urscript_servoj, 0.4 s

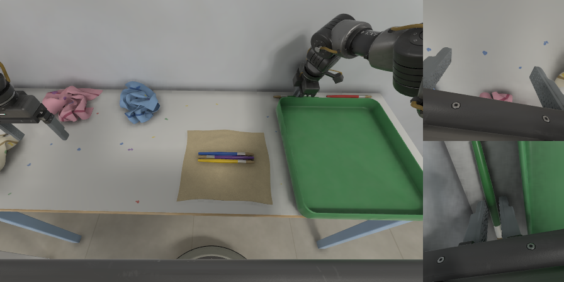R joints 92 21 -123 49 -54 15 37, 724 -332 19, 23 -1 -97, -97 3 -23, 17. L joints -42 129 24 114 -57 16 141, 445 451 137, 0 0 -100, 0 100 0, 110. Torso joints 644. Base. Head 0 55. Camera 122 1 569, 57 0 -82, 0 -100 0
servoj([1.6121, 0.3657, -2.1549, 0.8473, -0.9472, 0.2617, 0.6472]) # right
rq_move(215) # right
servoj([-0.7318, 2.2458, 0.4258, 1.9930, -0.9913, 0.2765, 2.4603]) # left
rq_move(0) # left
set_torso([0.644])
set_base([0.000, 0.000, 0.0000])
set_head([0.0010, 0.9588])

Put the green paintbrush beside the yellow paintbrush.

servoj([1.6004, 0.3196, -2.1903, 0.7516, -0.9876, 0.3577, 0.6105]) # right
rq_move(216) # right
servoj([-0.7315, 2.2475, 0.4269, 1.9936, -0.9918, 0.2774, 2.4623]) # left
set_base([0.000, 0.000, -0.0002])
